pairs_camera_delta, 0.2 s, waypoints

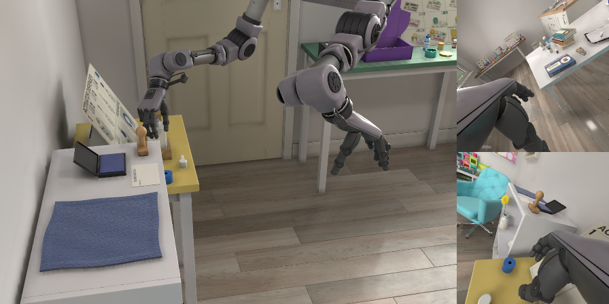R -220 -67 1715, 14 94 31, -43 34 -83, 55, tips 15 12 124, 24 81 125, 5 82 125, -11 40 66, -27 38 60. L 290 32 1174, 0 89 46, -97 12 -23, 96, tips 15 12 123, 26 -105 124, 5 -106 125, -16 -106 122, -40 -102 103. Base. Camera 1649, -1 -88 -48

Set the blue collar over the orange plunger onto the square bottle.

R: position x=+8 y=+38 z=-14 rotation rx=+3.9 ry=-8.6 rz=-1.1 grip=+1 thumb thumb_x=+0 thumb_y=+0 thumb_z=+0 index index_x=+0 index_y=+0 index_z=+0 middle middle_x=+0 middle_y=+0 middle_z=+0 ring ring_x=+0 ring_y=+0 ring_z=+0 little little_x=+0 little_y=+0 little_z=+0 | L: rotation rx=+0.1 ry=+0.0 rz=+0.0 | base forward=+0 left=+0 turn_left=+0.0
